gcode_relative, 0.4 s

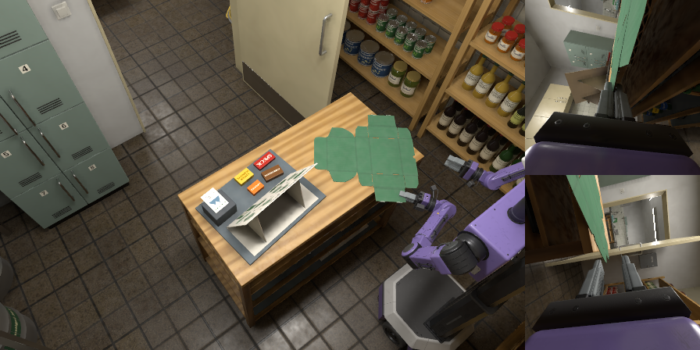R 432 -283 916, 94 34 0, 0 0 100, 34. L 448 11 863, 86 52 0, 0 0 -100, 6. Base. Camera 43 1091 2583, 44 -30 -85, -58 -81 -2

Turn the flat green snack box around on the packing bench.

T2 G91 G1 X-1.3 Y57.4 Z0.3 A-0.1 B0.2 C-11.1 S0.0
